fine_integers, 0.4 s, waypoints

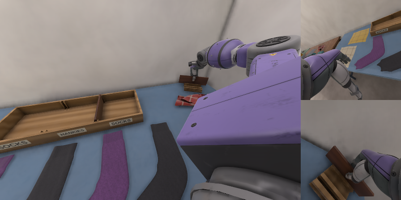R 302 -810 62, -15 -11 -98, 58 -81 0, 2, tips 18 37 124, 21 55 126, 5 52 125, -12 49 121. L 393 418 214, 0 0 -100, -100 0 0, 96, tips 15 12 123, 21 -106 124, 4 -106 125, -13 -107 122. Base. Head -55 38. Camera 173 -71 395, 45 -65 -62, -82 -57 0
30175,-81020,6158,29244,9349,-2660,158,1822,3716,12387,2143,5500,12599,479,5246,12473,-1231,4893,12149,39302,41768,21436,-22214,22214,1,9600,1503,1199,12308,2110,-10566,12423,396,-10621,12529,-1255,-10690,12154,0,0,0,-9603,6636

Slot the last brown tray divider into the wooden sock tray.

30136,-80995,9382,29250,9354,-2648,0,1517,6314,11187,1955,3639,11790,489,4660,12183,-1183,4576,11973,39298,41776,21434,-22214,22215,-1,9600,1504,1199,12308,2110,-10566,12423,396,-10621,12530,-1254,-10690,12154,-4,6,0,-9599,6637
